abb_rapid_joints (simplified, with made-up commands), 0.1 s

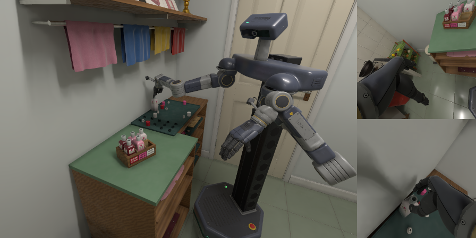R joints 18 76 85 57 -94 -44 49, 444 -727 152, 23 -20 -95, -36 -93 11, 38, tips 15 20 124, 24 73 126, 7 73 126, -10 40 66, -22 39 59. L joints 101 63 -54 144 79 -101 28, 293 293 264, 0 0 -100, -100 0 0, 96, tips 15 12 123, 21 -106 124, 4 -106 125, -13 -107 122, -28 -104 102. Torso joints 579. Base. Camera 677 765 678, -26 -85 -45, -96 28 4
T_ROB_R: MoveAbsJ [17.9,75.9,84.6,57.3,-93.5,-43.6,49.3], v10, fine, tool0;
T_ROB_R: g_MoveTo 37.5;
T_ROB_R: Set_thumb [15.1,20.5,124.5];
T_ROB_R: Set_index [24.0,72.9,125.7];
T_ROB_R: Set_middle [6.7,73.0,125.6];
T_ROB_R: Set_ring [-9.9,40.1,66.0];
T_ROB_R: Set_little [-21.6,38.7,59.4];
T_ROB_L: MoveAbsJ [100.6,62.6,-54.1,143.9,79.0,-101.4,28.1], v10, fine, tool0;
T_ROB_L: g_MoveTo 96.0;
T_ROB_L: Set_thumb [15.1,12.0,123.1];
T_ROB_L: Set_index [21.1,-105.7,124.2];
T_ROB_L: Set_middle [4.0,-106.2,125.3];
T_ROB_L: Set_ring [-12.5,-106.9,121.5];
T_ROB_L: Set_little [-28.1,-104.4,102.2];
Set_torso [579.3];
Set_base [0.0,0.0,0.0];

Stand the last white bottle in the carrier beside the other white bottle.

T_ROB_R: MoveAbsJ [18.4,74.1,84.8,56.3,-92.6,-42.3,50.4], v150, fine, tool0;
T_ROB_R: g_MoveTo 38.0;
T_ROB_R: Set_thumb [15.3,20.5,124.5];
T_ROB_R: Set_index [23.6,73.2,125.7];
T_ROB_R: Set_middle [6.7,73.6,125.6];
T_ROB_R: Set_ring [-9.9,40.1,65.9];
T_ROB_R: Set_little [-20.8,38.7,58.7];
T_ROB_L: MoveAbsJ [100.6,62.6,-54.1,143.9,79.0,-101.4,28.0], v10, fine, tool0;
